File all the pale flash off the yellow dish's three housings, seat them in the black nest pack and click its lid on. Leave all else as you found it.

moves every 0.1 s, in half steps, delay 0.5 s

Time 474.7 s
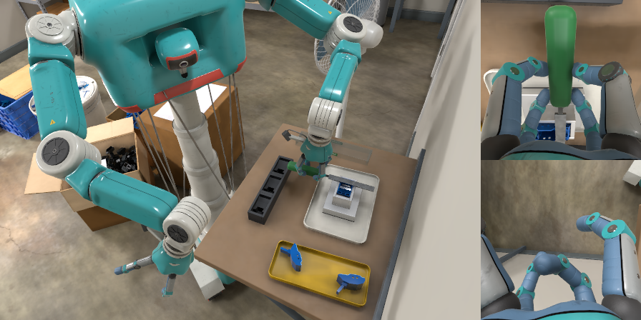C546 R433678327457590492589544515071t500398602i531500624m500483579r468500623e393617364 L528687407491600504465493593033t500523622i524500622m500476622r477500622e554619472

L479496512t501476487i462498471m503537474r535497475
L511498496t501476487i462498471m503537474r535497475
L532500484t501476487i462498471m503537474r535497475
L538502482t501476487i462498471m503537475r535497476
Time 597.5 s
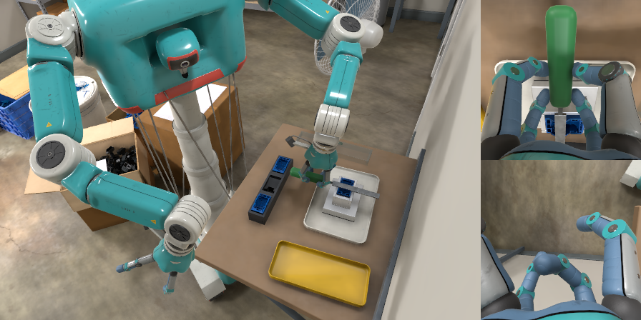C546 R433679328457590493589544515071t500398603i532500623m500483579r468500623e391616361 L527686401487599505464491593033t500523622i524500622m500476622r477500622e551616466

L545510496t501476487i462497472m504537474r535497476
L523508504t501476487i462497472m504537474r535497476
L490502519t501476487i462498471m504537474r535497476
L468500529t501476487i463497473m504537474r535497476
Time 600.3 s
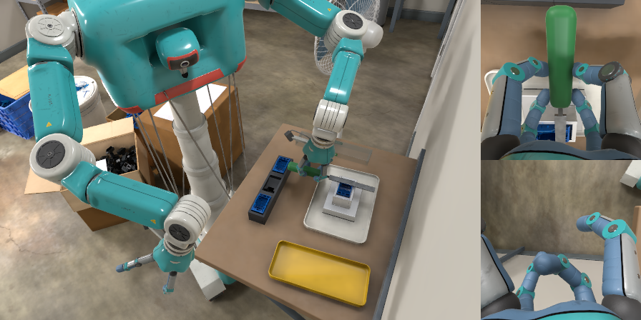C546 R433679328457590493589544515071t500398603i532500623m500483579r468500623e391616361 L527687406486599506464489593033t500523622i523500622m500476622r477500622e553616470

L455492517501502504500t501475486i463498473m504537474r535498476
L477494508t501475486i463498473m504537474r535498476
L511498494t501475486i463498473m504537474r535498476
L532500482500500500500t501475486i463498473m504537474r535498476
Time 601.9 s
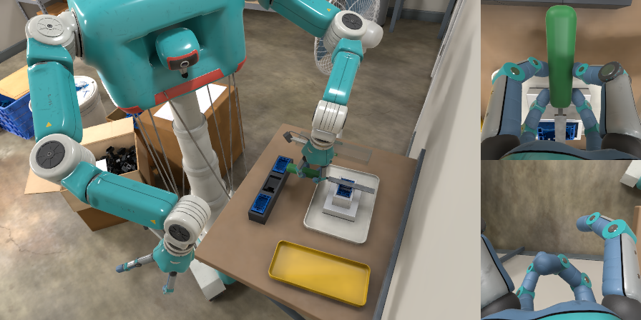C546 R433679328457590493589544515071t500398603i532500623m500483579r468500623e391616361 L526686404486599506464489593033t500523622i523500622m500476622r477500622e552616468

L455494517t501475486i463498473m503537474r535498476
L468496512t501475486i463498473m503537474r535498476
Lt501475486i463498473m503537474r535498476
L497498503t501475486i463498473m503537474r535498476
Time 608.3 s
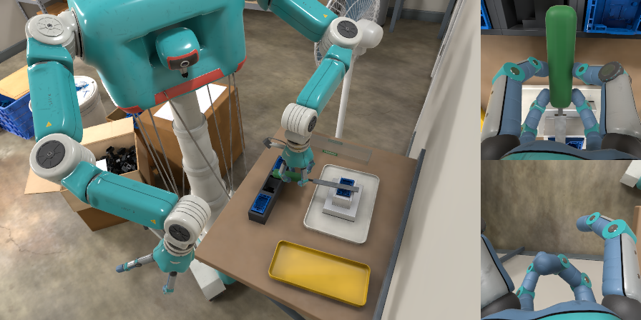C546 R433679328457590493589544515071t500398603i532500623m500483579r468500623e391616361 L515690405499600501464499593033t500523622i524500622m500476622r477500622e549619466

L517498477i463498473m503537475r536498476
L485502493i463498473m503537475r536498476
L459506504i463498473m503537475r536498476
L450508508501500504500i463498473m503537475r536498476
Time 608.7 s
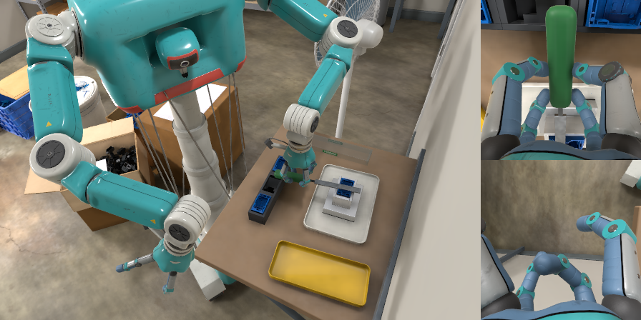C546 R433679328457590493589544515071t500398603i532500623m500483579r468500623e391616361 L518690403498600501464499593033t500523622i524500622m500476622r477500622e549618465

L472504504501500502500i463498473m503537474r536498475
L507498495i463498473m503537475r536498476e497504499
L532496488i463498473m503537475r536498476e501502502
L541496485i463498473m503537475r536498476
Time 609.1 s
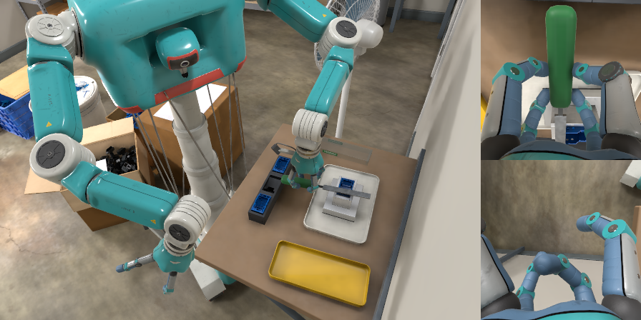C546 R433679328457590493589544515071t500398603i532500623m500483579r468500623e391616361 L520690399499600500463500593033t500523622i524500622m500476622r477500622e547618463

L523496494500500500500i463498473m503537475r536498476
L490498508i463498473m503537475r536498476
L466500519501500502500i463498473m503537475r536498475
L460500523501500504500i463498473m503537475r536498476
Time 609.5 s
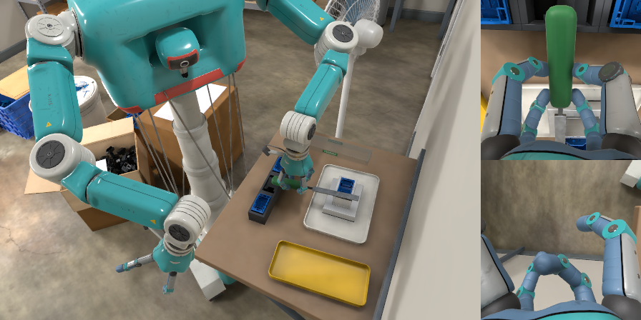C546 R433679328457590493589544515071t500398603i532500623m500483579r468500623e391616361 L515691399499600500464499593033t500523622i524500622m500476622r477500622e545619461

L478498515i463498473m503537475r536498476
L510496498i463498473m503537475r536498476
L534494488500500500500i463498473m503537475r536498475
L541492485i463498473m503537475r536498475
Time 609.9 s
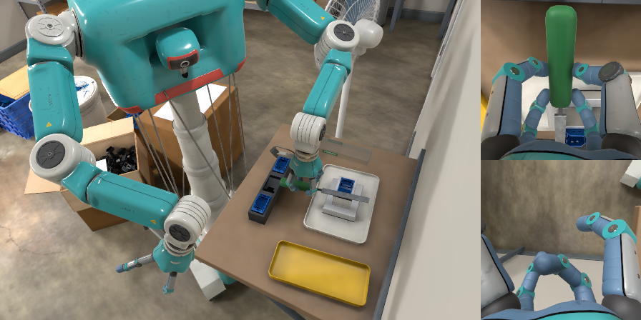C546 R433679328457590493589544515071t500398603i532500623m500483579r468500623e391616361 L519691397499600500463499593033t500523622i524500622m500476622r477500622e546619462

L523494494i463498473m503537475r536498475
L491496510i463498473m503537475r536498475
L467498521i463498473m503537475r536498475
L460498523501498502500i463498473m503537475r536498475
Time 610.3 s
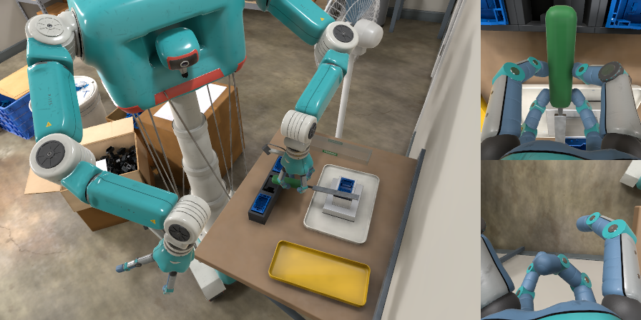C546 R433679328457590493589544515071t500398603i532500623m500483579r468500623e391616361 L517691399498600501464499593033t500523622i524500622m500476622r477500622e546619462

L478498515i463498473m503537475r536498475
L510496498i463498473m503537475r536498475
L534494489500500500500i463498473m503537475r536498476
L542494487i463498473m503537475r536498476
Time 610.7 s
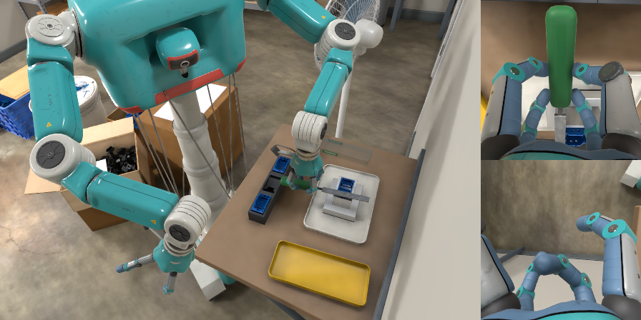C546 R433679328457590493589544515071t500398603i532500623m500483579r468500623e391616361 L519690399499600501464499593033t500523622i524500622m500476622r477500622e547619462

L531494486501500504500i463498473m503537475r536498475
L511492490504498511500i463498473m503537475r536498475
L497488492508498516500i463498473m503537475r536498475
L493484494509500520500i463498473m503537475r536498476
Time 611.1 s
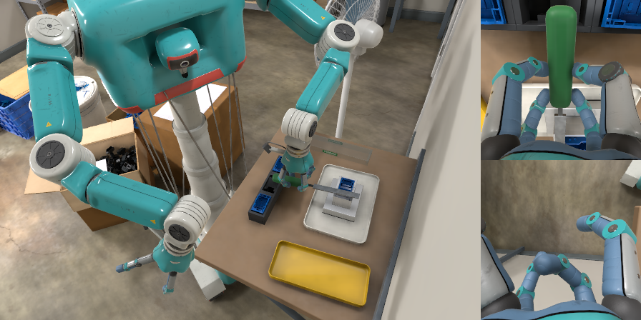C546 R433679328457590493589544515071t500398603i532500623m500483579r468500623e391616361 L517690400498600501464499593033t500523622i524500622m500476622r477500622e547618463

L503486490506500515500i463498473m503537475r536498475
L520492486503500508500i463498473m503537475r536498475
L535500485i463498473m503537475r536498475
L541502485500500500500i463498473m503537475r536498476
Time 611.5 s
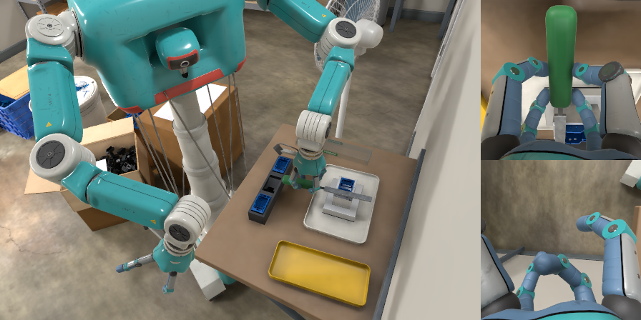C546 R433679328457590493589544515071t500398603i532500623m500483579r468500623e391616361 L522689397495600502464497593033t500523622i524500622m500476622r477500622e547617462

L524500495i463498473m503537475r536498476
L491498510i463498473m503537475r536498476
L467496521501500502500i463498473m503537475r536498475
L458494524i463498473m503537475r536498475
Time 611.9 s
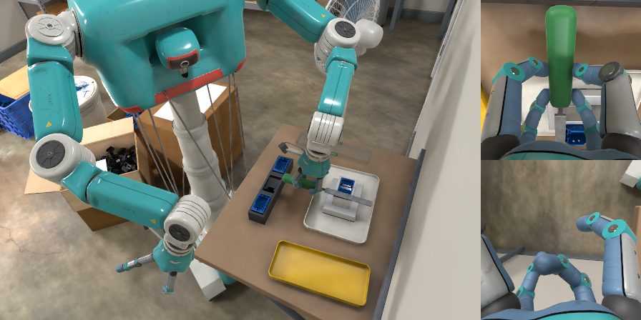C546 R433679328457590493589544515071t500398603i532500623m500483579r468500623e391616361 L523687395486599506464489593033t500523622i524500622m500476622r477500622e546617460

L476494515i463498473m503537475r536498475
L510496498i463498473m503537475r536498475
L534498488i463498473m503537475r536498475
L541498485i463498473m503537475r536498475
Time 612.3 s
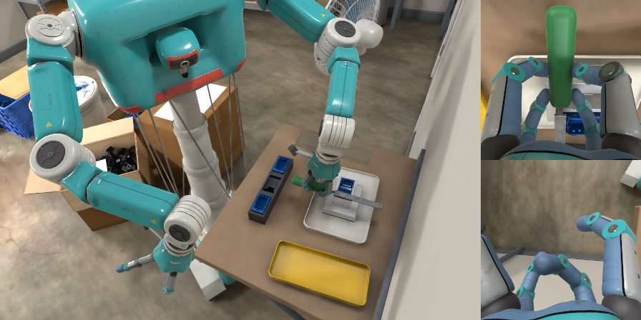C546 R433679328457590493589544515071t500398603i532500623m500483579r468500623e391616361 L527687394486599506464490593033t500523622i524500622m500476622r477500622e546616459

L523498494i463498473m503537475r536498475
L490496508i463498473m503537475r536498475
L466494519i463498473m503537475r536498475
L460492523i463498473m503537475r536498475
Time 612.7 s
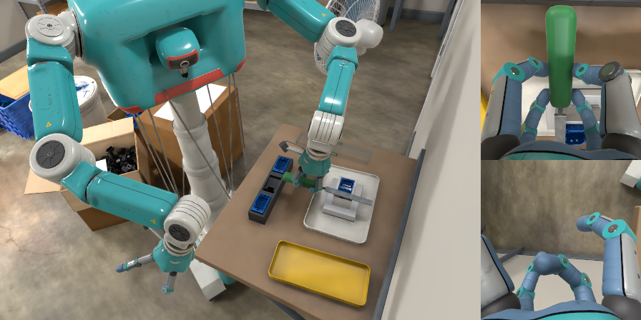C546 R433679328457590493589544515071t500398603i532500623m500483579r468500623e391616361 L525687396486599506465489593033t500523622i524500622m500476622r477500622e547616460

L478494515501498502500i463498473m503537475r536498475
L509496501i463498473m503537475r536498475
L533498490500500500500i463498473m503537475r536498475
L544500486i463498473m503537475r536498475
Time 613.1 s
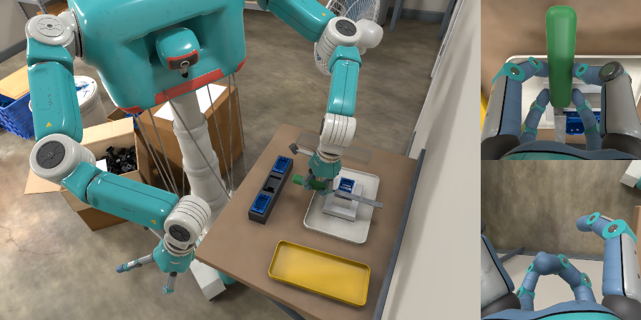C546 R433679328457590493589544515071t500398603i532500623m500483579r468500623e391616361 L527687395486599506465489593033t500523622i524500622m500476622r477500622e547616461

L526500495i463498473m503537475r536498475
L492496514i463498473m503537475r536498475e504510511
L471496530501498502500i463498473m503537475r536498475
L464496535i463498473m503537475r536498476
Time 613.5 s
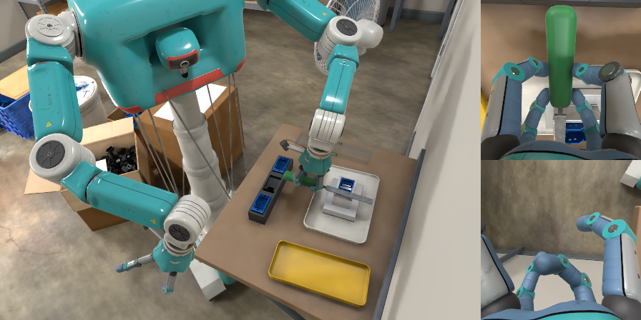C546 R433679328457590493589544515071t500398603i532500623m500483579r468500623e391616361 L524686397485599506464489593033t500523622i524500622m500476622r477500622e547616461

L471496526i463498473m503537475r536498475
L483496513i463498473m503537475r536498475
Li463498473m503537475r536498475
Li463498473m503537475r536498475
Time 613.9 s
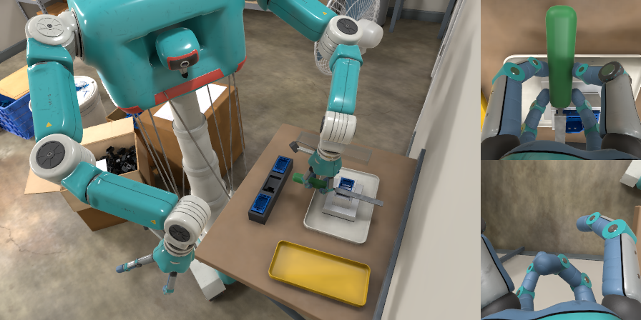C546 R433679328457590493589544515071t500398603i532500623m500483579r468500623e391616361 L527686396486599506465490593033t500523622i524500622m500476622r477500622e548617463

Li463498473m503537475r536498475
Li463498473m503537475r536498475
Li463498473m503537475r536498475
L498490501i463498473m503537475r536498475
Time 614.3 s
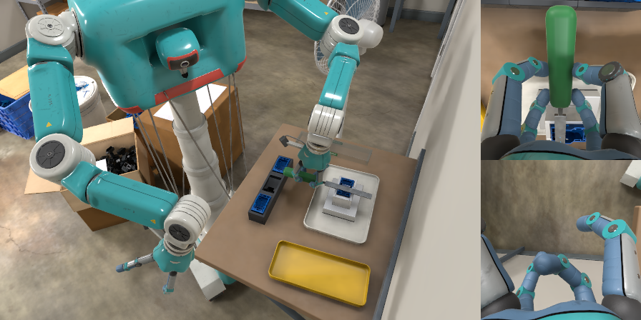C546 R433679328457590493589544515071t500398603i532500623m500483579r468500623e391616361 L523686401486599506464489593033t500523622i524500622m500476622r477500622e550617465

L498472501501498502500i463498473m503537475r536498475
L488450502503488501500i463498473m503537475r536498475
L466434506503470497500i463498473m503537475r536498475
L445430507504454494500i463498473m503537475r536498475
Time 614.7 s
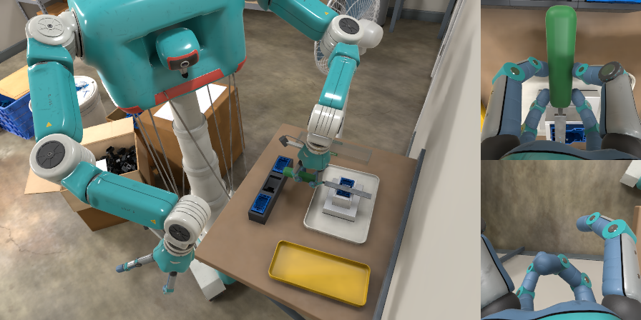C546 R433679328457590493589544515071t500398603i532500623m500483579r468500623e391616361 L523686401486599506464489593033t500523622i524500622m500476622r477500622e549617465

L431432508504440492500i463498473m503537475r536498475
L422448507504432492500i463498473m503537475r536498475
L420470508504430492500i463498473m503537475r536498475
L420494508504430492500i463498473m503537475r536498475
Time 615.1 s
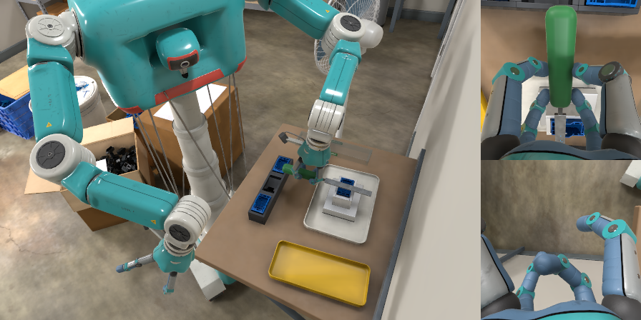C546 R433679328457590493589544515071t500398603i532500623m500483579r468500623e391616361 L522681401485599506461488591033t500523622i524500622m500476622r477500622e551615465

L418518509502428493500i463498473m503537475r536498475e459538475
L421542510502430495500i463498473m503537475r536498475e450554480
L422564509501430496500i463498473m503537475r536498475
L426580508498434494500i463498473m503537475r536498475
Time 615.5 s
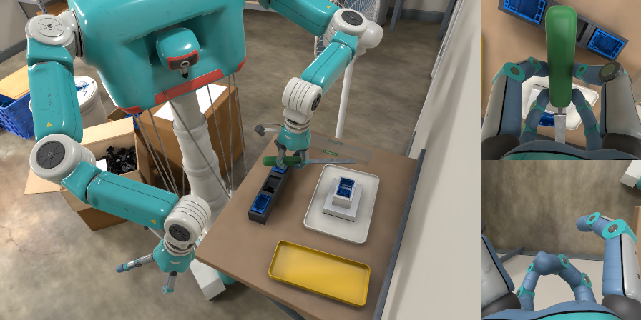C546 R433679328457590493589544515071t500398603i532500623m500483579r468500623e391616361 L506667402489599503423490563033t500523622i524500622m500476622r477500622e549612460

L433588508499442496500i463498473m503537475r536498475
L444586505499452498500i463498473m503537475r536498475
L463576505499468498500i463498473m503537475r536498475
L482562502499484498500i463498473m503537475r536498475
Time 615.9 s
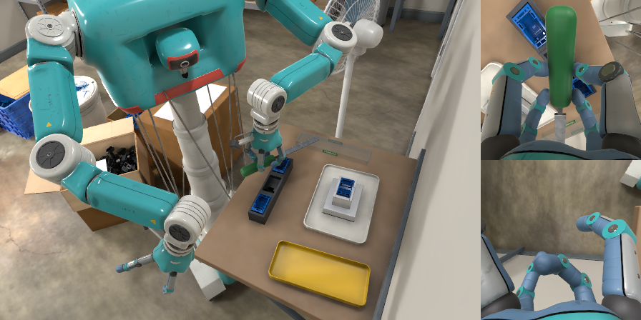C546 R433679328457590493589544515071t500398603i532500623m500483579r468500623e391616361 L489673403494600501401494516033t500523622i524500622m500476622r477500622e539622456

L492548503i463498473m503537475r536498475
L496534501i463498473m503537475r536498475
L499522503i463498473m503537475r536498475
L501512502i463498473m503537475r536498475
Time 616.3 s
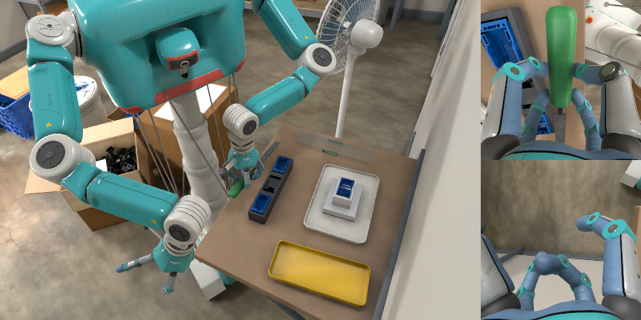C546 R433679328457590493589544515071t500398603i532500623m500483579r468500623e391616361 L477690404497600499402497479033t500523622i524500622m500476622r477500622e529632455

L501504502i463498473m503537475r536498475
Li463498473m503537475r536498475
Li463498473m503537475r536498475
Li463498473m503537474r536498475
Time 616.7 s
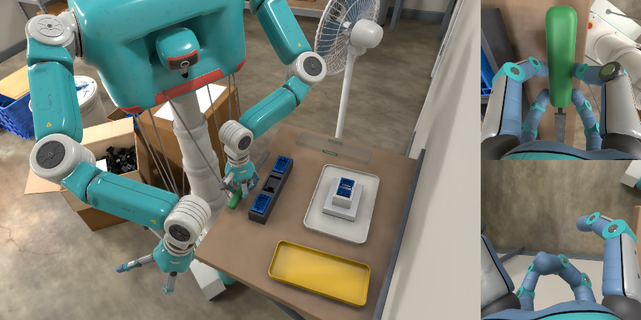C546 R433679328457590493589544515071t500398603i532500623m500483579r468500623e391616361 L475703404498600499404498472033t500523622i524500622m500476622r477500622e524637456

Lt500485494i476499488m502523489r522499489
Lt500499499i497500499m500503499r502500499
Lt500501500i501500500m500499500r499500500
Lt500502500i502500500m500497500r497500500
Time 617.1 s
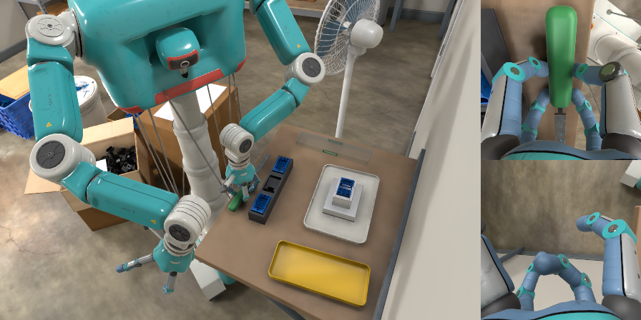C546 R433679328457590493589544515071t500398603i532500623m500483579r468500623e391616361 L475704404498600499404498473033t500522622i524500622m500476622r477500622e524637457

Lt500503500i503500500m500497500r497500500
Lt500507500i506500500m500493500r493500500
Lt500514500i513500500m500487500r486500500
Lt500511500i511500500m500489500r489500500
Li507500500m500494500
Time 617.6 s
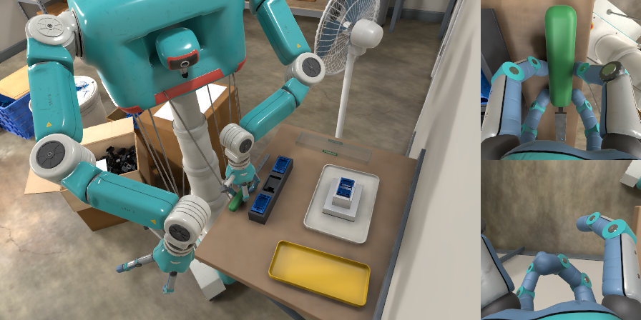C546 R433679328457590493589544515071t500398603i532500623m500483579r468500623e391616361 L475704404498600499404498473037t500525623i526500623m500474623r475500622e524637457

Lr498500500
hold
hold
R497494503499502504500 L498480501
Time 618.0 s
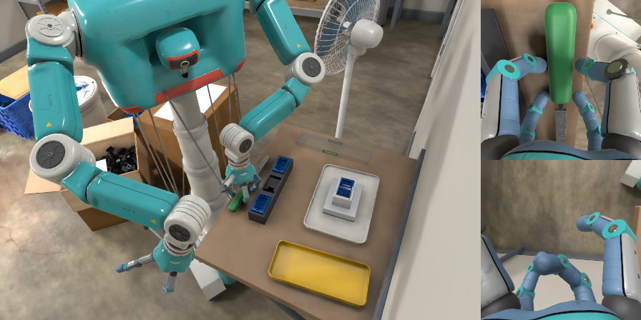C546 R433679328457590493589544515071t500398603i532500623m500483579r468500623e391616361 L475704404498600499404498473056t500535623i534500623m500465623r466500623e524637457

R498490505498504507500 L500460500
R499492504498504505500 L506440500500498500500e516486496
L516428496
R499496503 L539424486500498500500
L568428475499496498500
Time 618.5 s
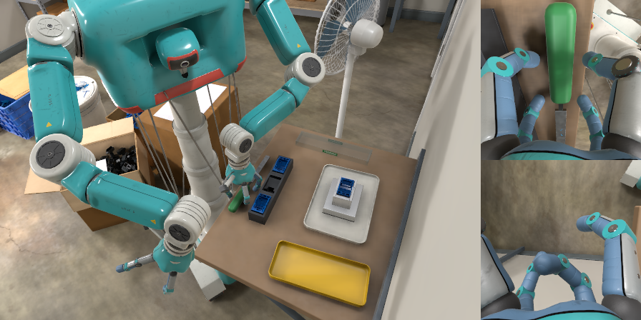C546 R433678328456589494588545514071t500398603i532500623m500483579r468500623e392616361 L475703404498600499404498473064t500539623i539500623m500462623r462500622e524636456

L584440469500494500500
L593450464500494500500
L599462462500496500500
L600472459500494500500
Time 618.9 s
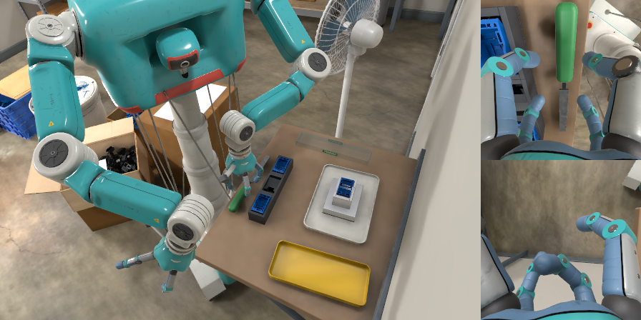C546 R433678329454588494587547512071t500398603i532500623m500483579r468500623e393616361 L477691403498600498404497472064t500539623i539500623m500462623r462500622e527634456

L593486464
L584496467499496498500e509488501
L564500477499496498500
L539502486
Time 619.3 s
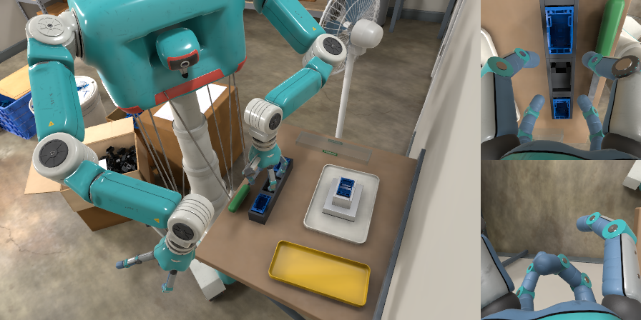C546 R433678329454588494587547512071t500398603i532500623m500483579r468500623e393616361 L499678395498600498405497468064t500539623i539500623m500462623r462500622e539622456

L519498493
L504498499
hold
hold
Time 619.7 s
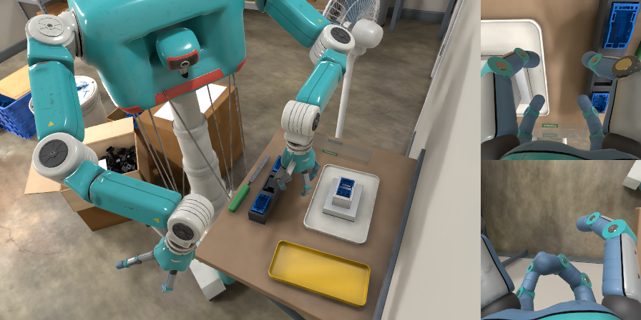C546 R433678329454588493587547512071t500398603i532500623m500483579r468500623e393616361 L516677388498600498407497465064t500539623i539500623m500462623r462500622e542619456

hold
hold
B500500502
B500500509
B499500519
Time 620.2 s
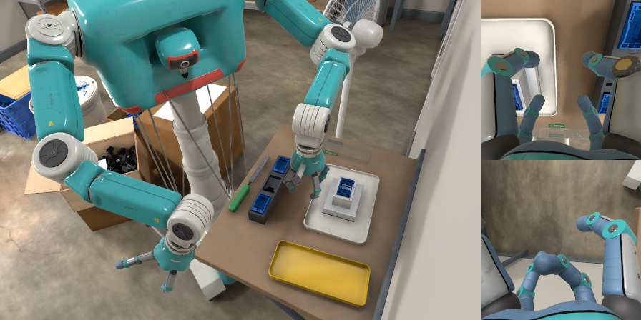C546 R433678329454588494587547512071t500398603i532500623m500483579r468500623e393616361 L519677387498600498407498464064t500539623i539500623m500462623r462500622e542618456

B499500529
R499496504 L499496504500498500500 B498501538
L501496504 B498503546
R503498501 B498504554
L503498501 B498506560
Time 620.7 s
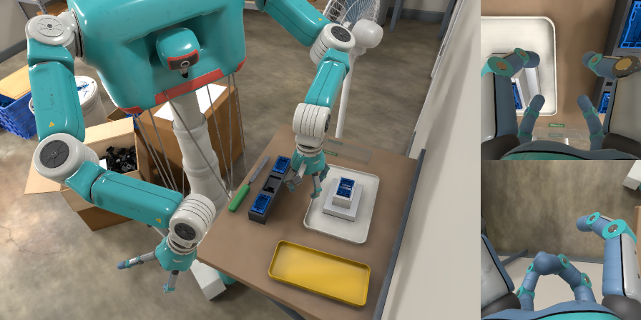C546 R436678329454588493587547515071t500398603i532500623m500483579r468500623e395616361 L521678389498600498408498462064t500539623i539500623m500462623r462500622e542618459

B497508567
B497510572
B496513575
B495515577
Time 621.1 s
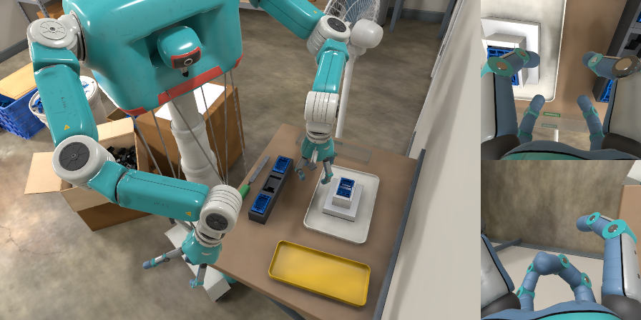C546 R453677331455588487585547526071t500398603i532500623m500483579r468500623e408616357 L530677402499600498414498450064t500539623i539500623m500462623r462500622e542618474

R500498500 L501498502 B495518579
B494521581
B494524577
B494527579
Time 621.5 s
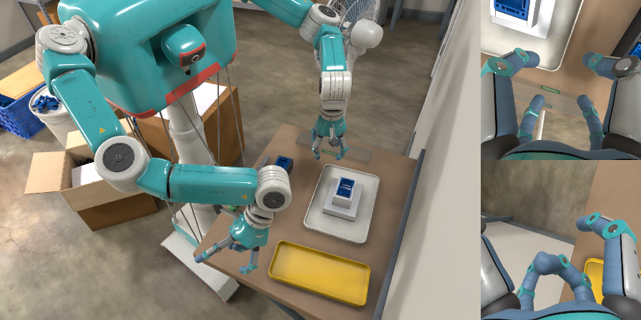C546 R481677339459588477577547543071t500398603i532500623m500483579r468500623e432616355 L541677424499600498426498433064t500539623i539500623m500462623r462500622e537618497

R501498502 B495530580
B496533576
B497535573
B499538568
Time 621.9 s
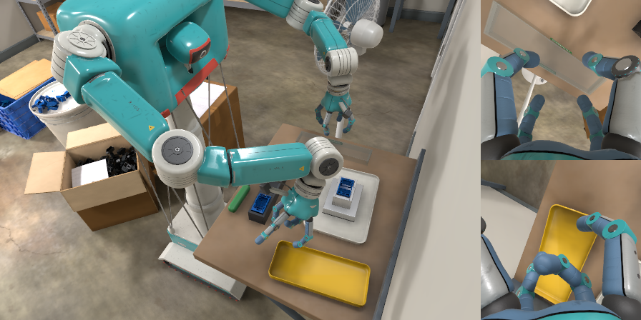C546 R508678354465588469566547559071t500398603i532500623m500483579r468500623e457616358 L548677450499600497443498418064t500539623i539500623m500462623r462500622e528618520

B501540565
B503542555
R503498501 B504545534
R498498494 L501498496 B504546520
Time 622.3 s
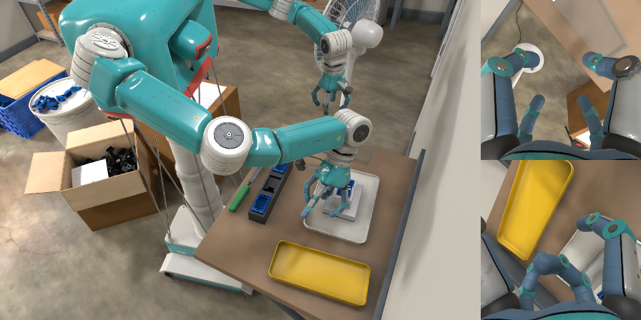C546 R529678372472588462552547571071t500398603i532500623m500483579r468500623e478616366 L548677474500600497461498408064t500539623i539500623m500462623r462500622e514618539

B504548510
R493496498 L495494498 B503548506
hold
hold
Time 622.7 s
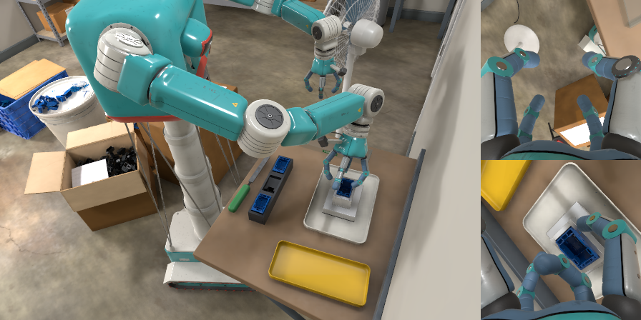C546 R544677391479588458539547579071t500398603i532500623m500483579r468500623e493616375 L545677494500600497477497403064t500539623i539500623m500462623r462500622e502618551

hold
hold
R498496501
hold
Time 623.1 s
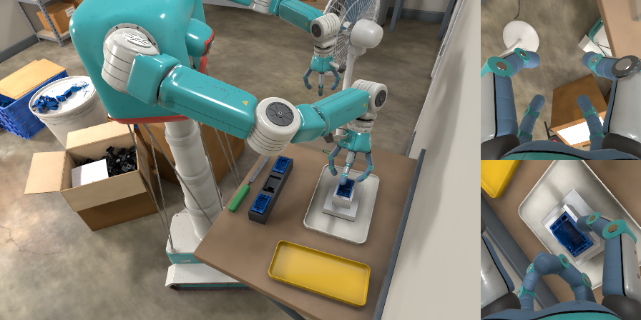C546 R546678393480588457537547580071t500398603i532500623m500483579r468500623e497616377 L545677497501600497480498402064t500539623i539500623m500462623r462500622e499618553

hold
hold
hold
hold
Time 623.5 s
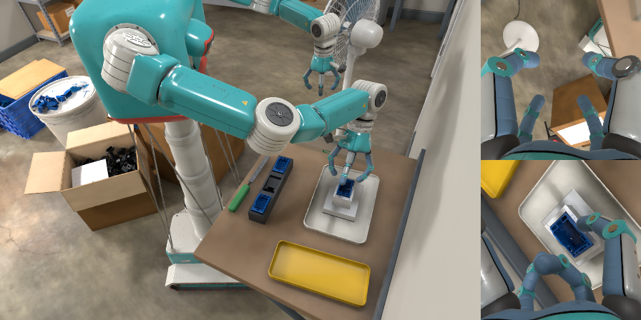C546 R547678393480588458537547580071t500398603i532500623m500483579r468500623e497616377 L545677497500600498480498402064t500539623i539500623m500462623r462500622e499618553

R497506499 B500500500
R499516498
R497522503500498500500
R494522489 L497494491
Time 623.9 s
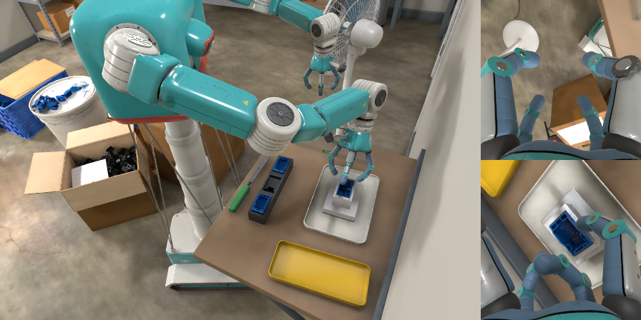C546 R547677393480588458537547580071t500398603i532500623m500483579r468500623e498616377 L545677497501600498480498402064t500539623i539500623m500462623r462500622e499618554

R494524489 L500496489500502500500
R496524495 L499498496
R499520503499498498500 L496498506
R500516506 L496498508500498500500
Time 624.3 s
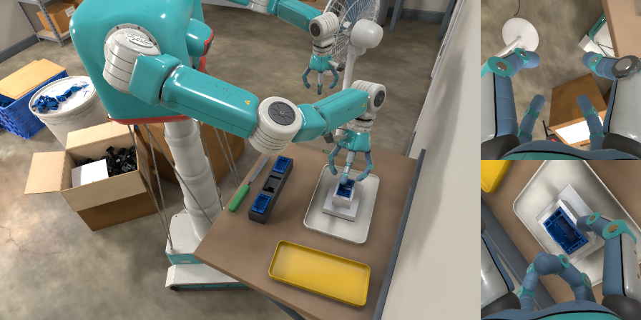C546 R547681394481588457536547581071t500398603i532500623m500483579r468500623e497617378 L544677498501600497481498402064t500539623i539500623m500462623r462500622e497618554

R501510504500498500500 L499498504
hold
R500496500 L498496501
hold
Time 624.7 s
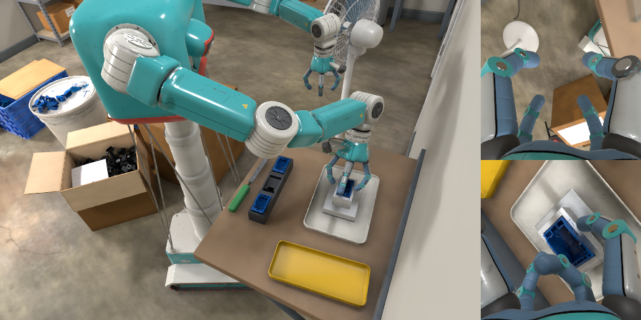C546 R546686392480588457537547580071t500398603i532500623m500483579r468500623e496619378 L545677496500600498479498402064t500539623i539500623m500462623r462500622e499618553

hold
hold
Ri492500501r508500501
hold
